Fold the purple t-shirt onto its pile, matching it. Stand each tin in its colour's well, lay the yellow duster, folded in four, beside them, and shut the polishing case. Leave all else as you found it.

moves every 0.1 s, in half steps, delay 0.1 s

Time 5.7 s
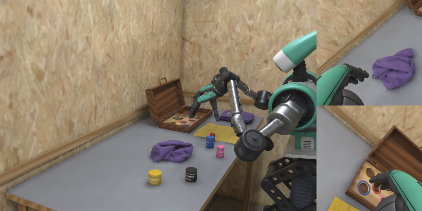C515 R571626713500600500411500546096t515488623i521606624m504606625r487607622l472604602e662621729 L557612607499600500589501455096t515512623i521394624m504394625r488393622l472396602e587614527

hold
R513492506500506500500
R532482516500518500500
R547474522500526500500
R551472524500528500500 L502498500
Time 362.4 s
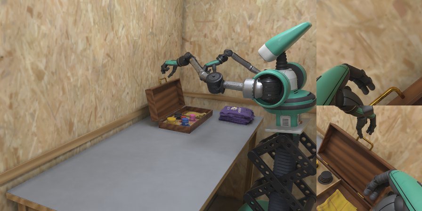C515 R589604813483597480402486517032t514523624i524570625m506570625r490541566l479539560e695602818 L517596799462589526573546450031t515476625i524430625m506430625r490460566l479461559e583590697

L500500500
hold
hold
L498502502
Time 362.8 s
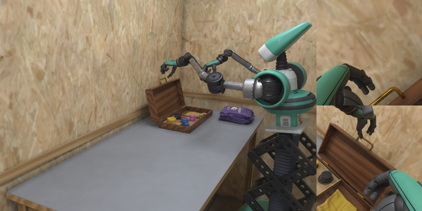C515 R589604813483597480402486516032t514523624i524570625m506570625r490541566l479539560e695602818 L516597799462589526573546450031t515476625i524430625m506430625r490460566l479461559e583590697

L494504503500498500500
L491510505500494500500
L487516508500494500500
L483522510500494500500
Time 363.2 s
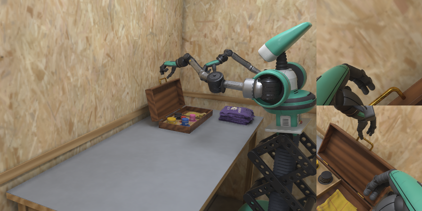C515 R589604812483597480402486516032t514523624i524570625m506570625r490541566l479539560e695602818 L515598800461589525574546452031t515476625i524430625m506430625r490460566l479461559e584590699

L481526510
L485526508500496502500
L489522505
L493516505e509490507
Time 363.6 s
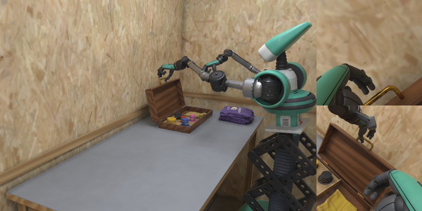C515 R589604813483597480402486516032t514523624i524570625m506570625r490541566l479539560e695602818 L511604802460588524575547454031t515476625i524430625m506430625r490460566l479461559e588589704

L494510503
hold
hold
hold
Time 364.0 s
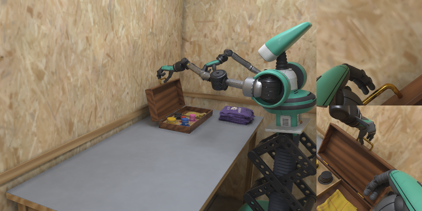C515 R589604813483597480402486516032t514523624i524570625m506570625r490541566l479539560e695602818 L510606802460588524575547454031t515476625i524430625m506430625r490460566l479461559e589587705

hold
Lt500494500i500505500m500505500
hold
Lt500494500i500505500m500505500
Lt500495500i500505500m500505500
Lt500496500i500505500m500505500
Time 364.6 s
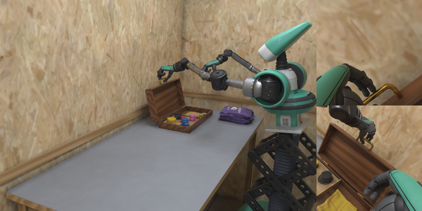C515 R589604813483597480402486516032t514523624i524570625m506570625r490541566l479539560e695602818 L510606802460588524575547454020t515470625i524435625m506435625r490460566l479461559e589587705

Lt500495500i500505500m500505500
Lt500495500i500506500m500505500
Lt500495500i500505500m500505500
Lt500495500i500506500m500505500
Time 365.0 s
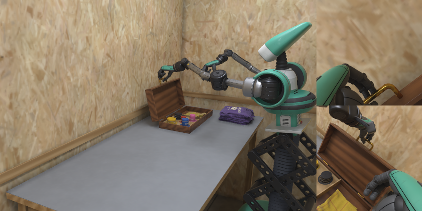C515 R589604813483597480402486516032t514523624i524570625m506570625r490541566l479539560e695602818 L510606802460588524575547454008t515464625i524442626m506441625r490460566l479461559e589587705

Lt500495500i500506500m500505500
Lt500500499i499501500m500505500
Lt500494498i499504498m500502499
Lt501485494i498508496m499505496r500500498l500500498
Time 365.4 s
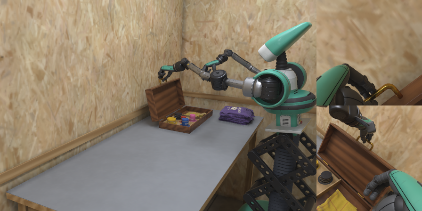C515 R589604813483597480402486516032t514523624i524570625m506570625r490541566l479539560e695602818 L510606802460588524575547454003t516463625i524444627m506446626r490460566l479461559e589587705

Lt502477491i497512495m499508494r500500497
R502498498 Lt502477490i497512495m499509495l501500497
Lt502478491r500500497
Lr500500497l501499498
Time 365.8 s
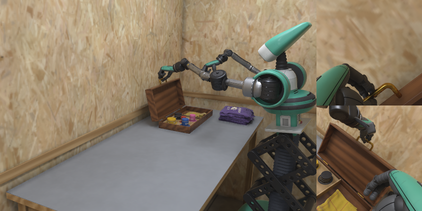C515 R589604813483597480402486516032t514523624i524570625m506570625r490541566l479539560e695602818 L510606802460588524575547454000t515459624i523446625m506447624r490460563l479461557e589588705

Ll501499498
Lr500500497l500500498
Ll500500498
hold
Lr500499498l500499498
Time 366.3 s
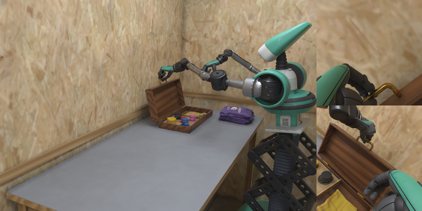C515 R589604813483597480402486516032t514523624i524570625m506570625r490541566l479539560e695602818 L510606802460588524575547454000t515460624i524446625m506448624r490460559l479460553e589588705

hold
L508496497
L513496494502500502500t502479491m500507496r500499498l500499499
L523492489
L530490486502500502500
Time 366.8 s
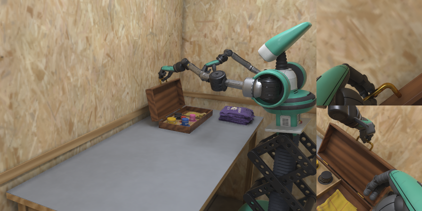C515 R589604813483597480402486516032t514523624i524570625m506570625r490541566l479539560e695602818 L511606802459588525575548454000t515459624i524446625m506448624r490459557l478459552e587589703

L538486481502500504500t502481492i497512496r499498499
L546486478
L551486475502502504500
L553486475503502506500
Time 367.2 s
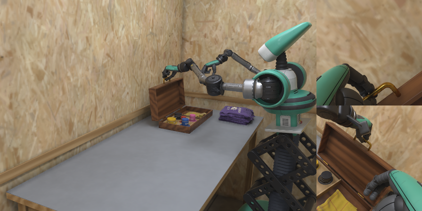C515 R589604813483597480402486516032t514523624i524570625m506570625r490541566l479539560e695602818 L518604798457587526574550455000t515458623i523446626m506448624r490457556l478458551e581594694

L555488473503500506500
R502498500 L555492473502500504500e483510464
L555494473502500504500e486508466
L555496475503500506500
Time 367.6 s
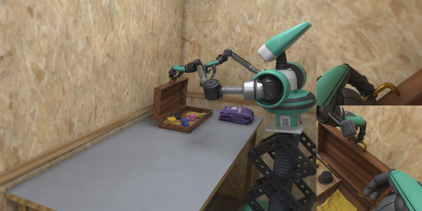C515 R589604813483597480402486516032t514523624i524570625m506570625r490541566l479539560e695602818 L527603794454584528572554456000t515458623i523446626m506449623r490457556l478458551e577598686

L553498475
L551500475501500504500t502481492i498511495m499505498
L544500480501500504500
L536500483502500504500
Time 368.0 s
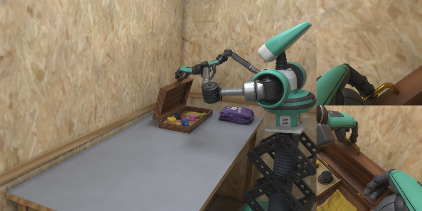C515 R589604813483597480402486516032t514523624i524570625m506570625r490541566l479539560e695602818 L539603788451582530570557458000t515459623i523447625m506449623r490457556l478458551e575601680

L523498489
L513494494
hold
hold
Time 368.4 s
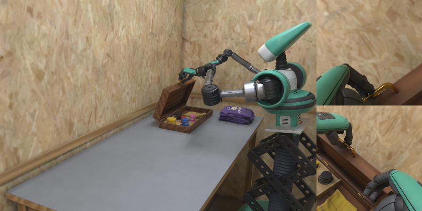C515 R589604813483597480402486516032t514523624i524570625m506570625r490541566l479539560e695602818 L543604786450581531569559458000t515459624i523447625m505450624r490457556l478458551e575603678

L512498496
L519502492500502502500
L530506486501502504500e498506486
L540510481502500504500t501481492m500503498e498508484
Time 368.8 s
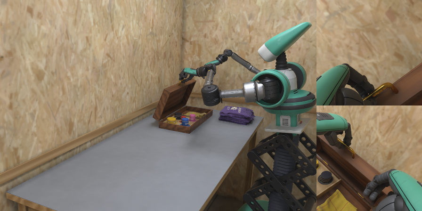C515 R589604813483597480402486516032t514523624i524570625m506570625r490541566l479539560e695602818 L544605785450581531569559458000t515458623i523447625m505450623r490457556l478458551e575603677

L548516478503500506500m500505497e498512482
L553520475503500506500e500518482
L555524473503500506500e500520484
L557528473503500506500e502522486
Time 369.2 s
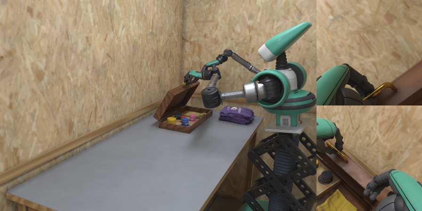C515 R589604813483597480402486516032t514523624i524570625m506570625r490541566l479539560e695602818 L553609781447578533566563459000t514458623i522447625m505450623r490457556l478458551e574606674

L557532475503500506500e504524487
L553534475503500506500e504524487
L551538475503500506500e507524489
L552542477503500506500e507526491
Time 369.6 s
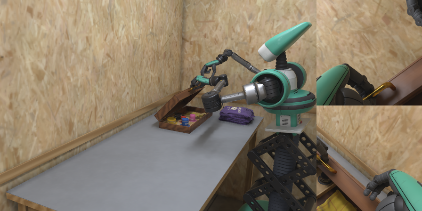C515 R589604813483597480402486516032t514523624i524570625m506570625r490541566l479539560e695602818 L563616776443575535564567461000t514458623i522448625m505450623r490457556l478458551e575611670

L548544478503500506500m500505497e509526491
L546546478503500506500e509528493
L542546481503500506500e509526495
L540548483503500508500e509526495
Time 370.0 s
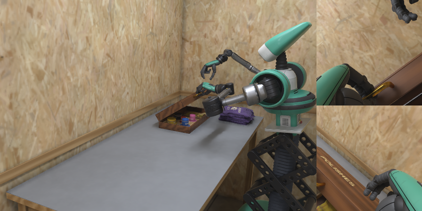C515 R589604813483597480402486516032t514523624i524570625m506570625r490541566l479539560e695602818 L571625772440571537561570463000t514457623i522448625m505451623r490457556l478458551e577617668

L536548483503500506500e512524496
L534546486503500506500e512524496
L529544488e512522496
L525542491501502504500t501482492e510520499
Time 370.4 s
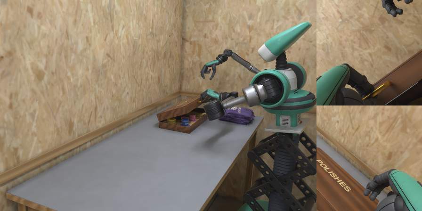C515 R589604813483597480402486516032t514523624i524570625m506570625r490541566l479539560e695602818 L577635769437567538558574465000t514457623i522448625m505451623r490457556l478458551e579622667

L521534491501502504500e508516499
L517526494501500504500e506514501
L512512496500500502500e504506501
hold
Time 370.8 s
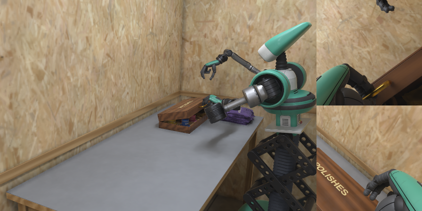C515 R589604813483597480402486516032t514523624i524570625m506570625r490541566l479539560e695602818 L580643767435565539556576466000t514457623i522448625m505451623r490457556l478458551e580625667

hold
hold
L508498499
L508502499t500483493
L508508499
